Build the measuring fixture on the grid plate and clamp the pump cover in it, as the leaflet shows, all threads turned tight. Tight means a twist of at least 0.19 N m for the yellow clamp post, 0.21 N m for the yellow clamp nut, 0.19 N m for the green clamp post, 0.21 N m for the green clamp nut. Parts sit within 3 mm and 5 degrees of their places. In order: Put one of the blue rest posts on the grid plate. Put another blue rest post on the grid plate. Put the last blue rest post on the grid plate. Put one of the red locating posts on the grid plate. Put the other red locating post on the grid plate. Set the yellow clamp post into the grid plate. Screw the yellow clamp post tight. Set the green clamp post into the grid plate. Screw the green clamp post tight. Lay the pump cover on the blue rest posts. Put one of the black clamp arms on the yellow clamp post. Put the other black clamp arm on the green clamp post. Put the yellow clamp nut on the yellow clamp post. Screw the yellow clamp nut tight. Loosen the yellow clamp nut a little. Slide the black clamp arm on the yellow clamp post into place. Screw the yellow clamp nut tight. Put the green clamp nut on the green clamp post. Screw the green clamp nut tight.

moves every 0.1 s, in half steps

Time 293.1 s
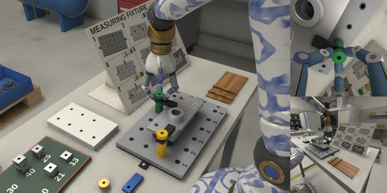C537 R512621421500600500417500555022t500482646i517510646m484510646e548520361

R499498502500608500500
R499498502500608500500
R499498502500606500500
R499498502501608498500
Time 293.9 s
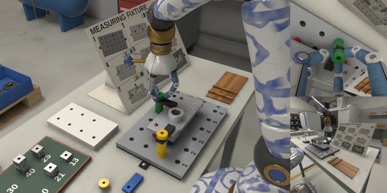C537 R512621421500600500564500577022t500481646i516510646m483509646e544520359

R501498503501608498500
R502498501503608499500
R500498500502608501500
R502496501502606501500
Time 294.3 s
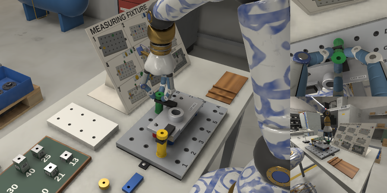C537 R512621421500600500600500509022t500481646i516510646m483509646e542520357

R501498503500606500500
R499498502500608500500
R501496503500604500500
R502496501501586498500
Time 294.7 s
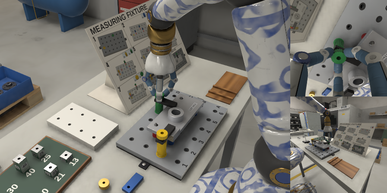C537 R512622421500600500578500438022t500482646i516510646m482509646e540521356

R500496500501562498500
R500496500500534500500
R500496500500512500500
Rt500515493i482489490m520490489
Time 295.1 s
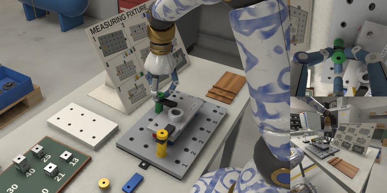C537 R512622421500600500563500423022t500481646i516510646m483509646e538521355

Ri483490490m519490489
hold
Ri483489490
hold
R501494503
hold
Rt500516492i482488489m521489488
Rt500518491i479487487m524487486
Rt500520490i477485485m526486484
R500496500502498501500t500510495i488492493m514493493
R500496500502496501500t500499500i500499500m500499500
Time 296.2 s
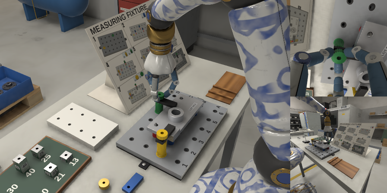C537 R512622421500600500564500423023t500482646i516510646m482510647e538521355

R500494500500488500500i501500500m499500500
R500494500500476500500t500498500i501501500m499501500
R500496500500454500500t500498500i501501500m499501500
R500500500500422500500t500497500i502501500m499501500
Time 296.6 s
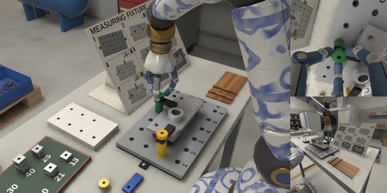C537 R512621421500600500577500436028t500479646i518512647m480511647e540521355

R502502501498402499500t500495500i504502500m497502499
R500500500498394499500i504501500m497502499
R500500500500394500500
R501500498500394500500m499501500
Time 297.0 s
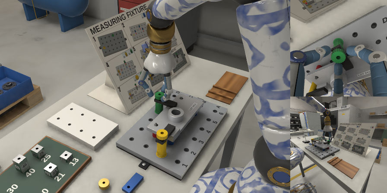C537 R512621422500600500600500506036t500474646i522513647m477513646e542520357

R501500498500394500500t500499500
R500500500497394501500
R500500500498394499500
R502500501500392500500
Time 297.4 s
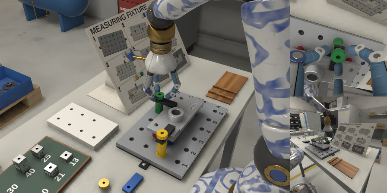C537 R512621421500600500567500574037t500473646i522513647m477513646e544520358

R500500500499394502500
R500500500499394502500
R500500500500394500500
R500498500500394500500
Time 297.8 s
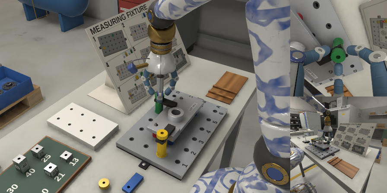C537 R512621421500600500495500600037t500473646i522513647m477513646e546520360

R500498500500394500500
R500500500500394500500
R500500500500394500500
R500500500498394499500
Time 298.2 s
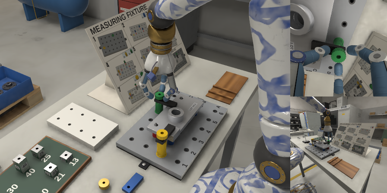C537 R512621421500600500426500567037t500473646i522513647m477513646e548520361

R500500500498394499500
R500500500500394500500
R500500500499394502500
R500498500499392502500
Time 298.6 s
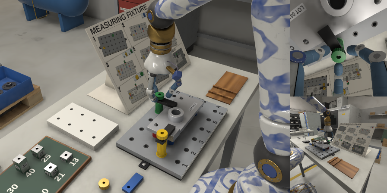C537 R512621421500600500400500505037t500473646i522513647m477513646e550520362

R500500500500394500500
R500500500500394500500
R500500500500394500500
R500498500499394502500
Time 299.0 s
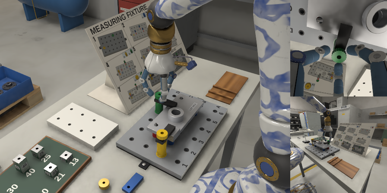C537 R512621422500600500433500426037t500473646i522513647m477513646e551520363

R500498500499394502500
R500500500502394501500
R500500500502406501500
R500500500500424500500e498500499
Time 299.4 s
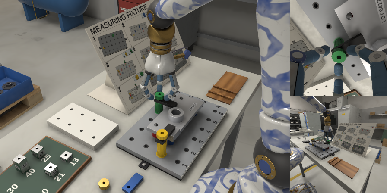C537 R512621421500600500493500400037t500473646i522513647m477513646e553520364

R500500500500452500500
R500500500500478500500
hold
hold
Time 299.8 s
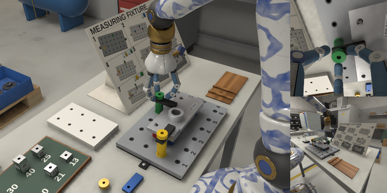C537 R512621422500600500523500403037t500473646i522513647m477513646e552520364

hold
hold
hold
R500502500
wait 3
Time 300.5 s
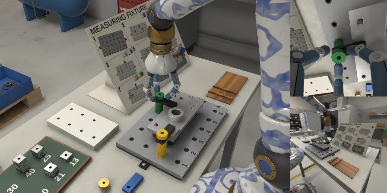C537 R512621422500600500523500403037t500473646i522513647m477513646e552520364

R500500500500504500500t500504500i495497500m504498500
R500500500500510500500
R500500500500520500500t500504500m504498500
R500498500500534500500t500504500i495497500m504498500
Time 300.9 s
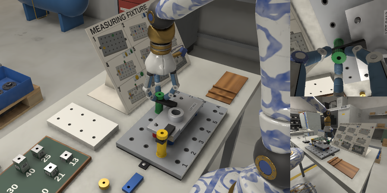C537 R512621422500600500512500401028t500478646i519511647m481511646e552520364

R498498499500554500500t500504500i499500499m504498500
R498500499500572500500t500504500i499500499m499500500
R500500500500588500500t500503499i492497497m505497498
R500500500500596500500t500511495i481490491m514491492
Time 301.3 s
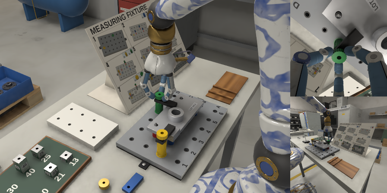C537 R512621421500600500458500409025t500480647i518509647m482511646e551520363

R500500500500600500500t500518490i473485484m524486485
R500500500500602500500t500520489i472485482m525485483
R500498500500602500500m524486484
R500498500499600497500
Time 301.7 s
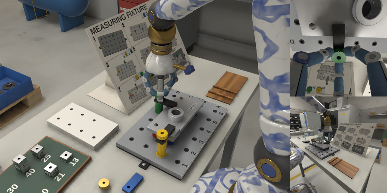C537 R512621421500600500412500453022t500481646i517508646m484510646e550520362

R500498500499600497500
R499498502500602500500
R500498500502600501500
R500498500500600500500
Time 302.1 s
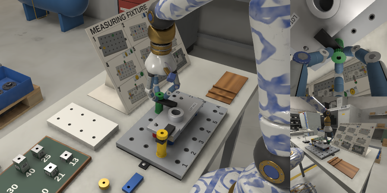C537 R512621421500600500406500534022t500481646i517508646m484510645e548520361

R499498502500602500500
R499498502501602498500i472487483m523485485
R500496500501600498500
R499496502500600500500
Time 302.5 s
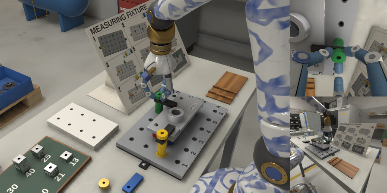C537 R512621421500600500453500589022t500481646i517508646m483509646e547520360

R499498502500600500500
R500498500500598500500
R500496500501582498500
R500496500501562498500
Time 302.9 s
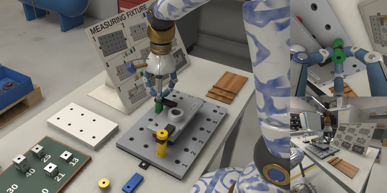C537 R512621421500600500516500599022t500481646i517508646m484510646e545520359

R499496502502552501500t500518491i474490485m521487487
R499496502502552501500t500520490i472489483m523485485
R499496502500550500500t500520489m523484485
R501498503500548500500
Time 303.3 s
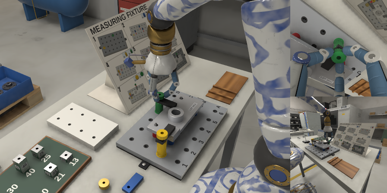C537 R512621421500600500550500586022t500481646i518506646m485512646e544520358

R501496503500538500500i471491483m522482485
R502496501500524500500
R502498501500518500500i471494484m522479484
R502498501500516500500i471495484m521478483
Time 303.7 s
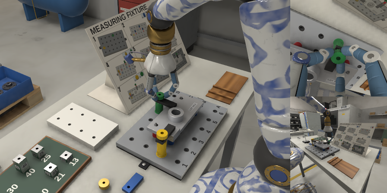C537 R512621421500600500566500575022t500482646i517504646m485514646e543520358

R502496501501516498500
R503496499500518500500i471497484m520476483
R503498499500518500500
R504496500500518500500
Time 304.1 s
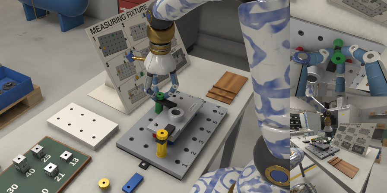C537 R512621422500600500574500567022t500482645i516504646m485514646e543520358

R503496499500516500500i470499484m519474483
R503498499500516500500
R503498499500518500500i470500484m518472482
R501498498500496500500
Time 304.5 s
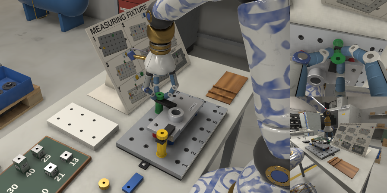C537 R512621422500600500581500559022t500482645i516504646m485514646e543520358

Ri470501484m518471482
hold
Ri471501485m519471482
hold
R503498499500498500500
R503500499500488500500i471502485m519470481
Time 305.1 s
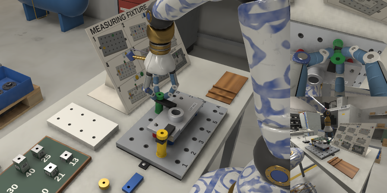C537 R512621422500600500577500564021t500482645i515506646m483513646e543520358

R503500499500476500500
R503498497498462499500i472502486m519470481
R503498497498446499500
R503500497500428500500
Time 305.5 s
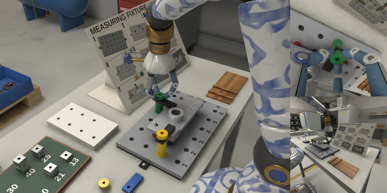C537 R511621422500600500562500579022t500481646i512509645m480510647e543520359

R506500496500414500500i477497487m524475481
R506500496498408499500i491487493m526480481
R503498499497406501500i498482497m528484482
R500500504499406502500t500519490i500478495m524505491
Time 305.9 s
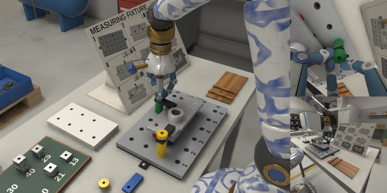C537 R512621421500600500496500600019t500482645i491516637m491487635e545520359

R499500504500412500500t500520490i500478494m516509497
R496500505500426500500
R496502505500444500500i502483497
R497502509502470501500t500521490i498493498m517507496
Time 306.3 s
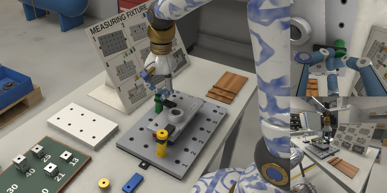C537 R512621420500600499446501584010t500484646i493501634m492488636e547520360

Rt500522489i496493497m518506495
Rt500523488i494491496m520505494
Rt500524488i493491495m522504493
Rt500522489i494493495m518501493
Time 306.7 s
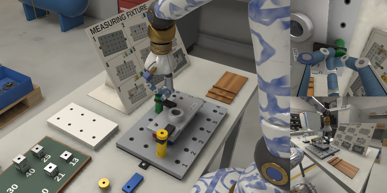C537 R512621420500600500443501582010t500484648i492500637m492488638e547520360

R497500508t500512493i505500502m509506498
R497498508t500497497i522509508m493515505
R498498506t500490498i529513509m484520507
R499500504t500489499i529513509m483521508
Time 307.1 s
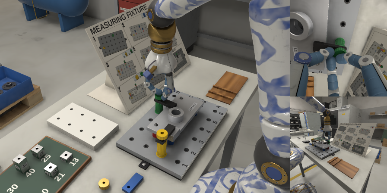C537 R513620421500600500443500582008t500482647i500503639m489490640e548519360

Ri527512507m485521506
Rt500497501i525512507m495513502
Ri524512507m501506500
Ri522511507
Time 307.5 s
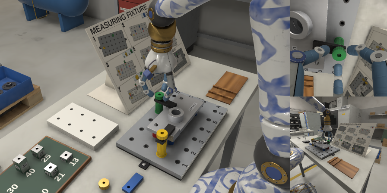C537 R512620421500600500443500582043t500473647i528516647m475514647e548519360

Rt500501500i499500501m502499500
Ri490495499
R500502500i489495498m501499500
hold
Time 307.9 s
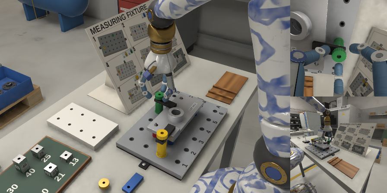C537 R512620421500600500443500582040t500473647i526515648m477514647e547519360

R500502500
hold
Ri499499500
hold
Rt500505500i496498500m504498500
Rt500506500i495497500m505497500
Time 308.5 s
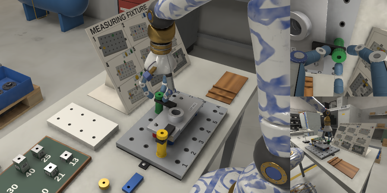C537 R512621421500600500443500582033t500476647i522513647m479512647e547520360

R499500502t500506500
Rt500506500i495497500m505497500
Rt500506500i495497500m505497500
Rt500502499i499499499m501499499
Rt500508496i491495495m509495495
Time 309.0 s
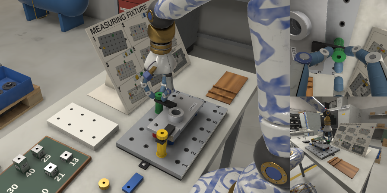C537 R512621421500600500443500582025t500480648i518510647m482510648e547520360

Rt500516491i481489488m519489488
Rt500523487i473485482m527485482
Rt500522488i474485483m526485483
hold
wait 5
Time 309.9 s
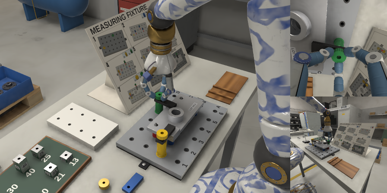C537 R512621421500600500443500582022t500482646i517510646m484510646e547520360

R500498500500492500500
R500498500500480500500
R500498500500464500500
R500498500500452500500
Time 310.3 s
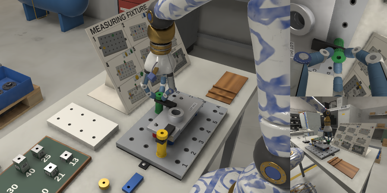C537 R512621421500600500432500573022t500482646i515511646m482508646e547520360

R499498502500446500500i477483485
R499498502500444500500i479482485m528489484
R499498502499444502500i481480485m529491484
R501498503499444502500
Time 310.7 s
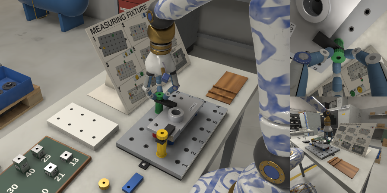C537 R512621421500600500407500536022t500482646i514512646m481507646e548520361

R499498502500442500500i481480485m530491483
R499498502500446500500
R500498500500466500500
Ri476483484m526488484
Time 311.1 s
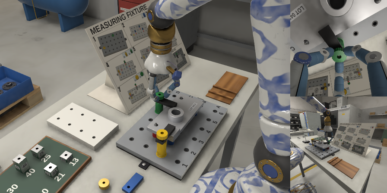C537 R512621422500600500400500507022t500482646i518509646m485510646e549520361

R499498497500498500500
hold
Rt500516492i480488488m519489489
Rt500506498i493495497m507496497
Rt500499500i501500500m500501500
Rt500499500i501500500m499501500
Rt500499500i501501500m499501500
Rt500499499i502501499m499501499
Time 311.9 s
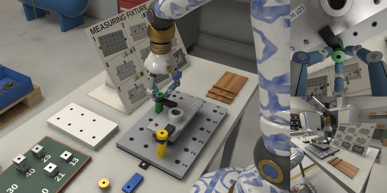C537 R512621421500600500400500506027t500479647i520510647m482511647e549520361

Rt500495499i505503500m496503499
Rt500493499i504503500m494503499
Rm495502500
Rt500498500i501502500
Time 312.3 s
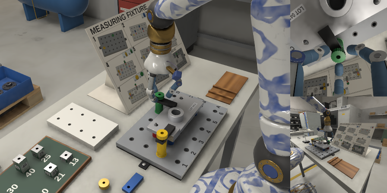C537 R512621421500600500400500506039t500472646i524513646m477514646e549520361

Rm499500501
hold
R500494500
R500478500
R503462497500504500500
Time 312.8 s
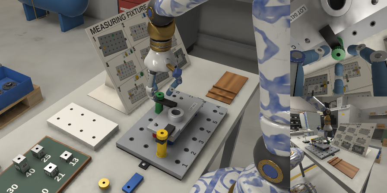C537 R512618421500600500400500506039t500473646i524514646m476514647e550519361

R516462491500526500500
R530470483500548500500
R536486477500560500500
R537500475500560500500
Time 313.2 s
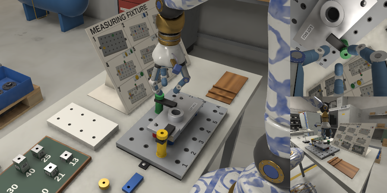C537 R518613417500600501408500540039t500473646i524514646m476514647e554517355

R528516483498544499500
R516524491498524499500
R505518498
hold
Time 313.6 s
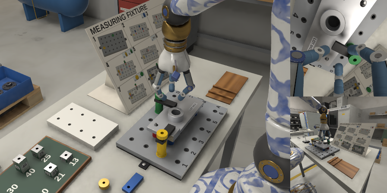C537 R521617415500600500416500554039t500473646i524514646m476514647e556516353

R500500500
hold
R500504500
R501518498
R503534499
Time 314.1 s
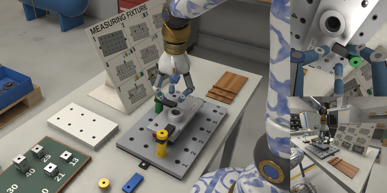C537 R521618415500600500416500554039t500473646i524514646m476514647e555517354

R503536499
R503528499
R500516500
hold
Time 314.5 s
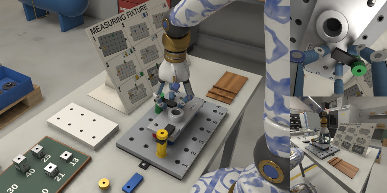C537 R521624415500600500416500554039t500473646i524514646m476514647e553517356

R500500500
hold
Rt500502501i498499500m502498500
Rt500504501i496498500m504497500
Rt500504500m504497500
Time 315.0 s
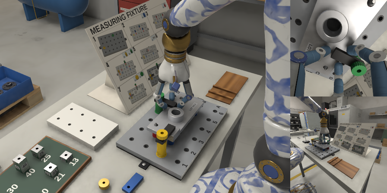C537 R521624415500600500416500554034t500475647i522512647m479512647e553517356

Rt500506500i496498500m505497500
Rt500506500i496498500m505498500
Rt500505500i496498500m505498500
Rt500505500i496498500m502499500
Rt500502499i498499499m503498499
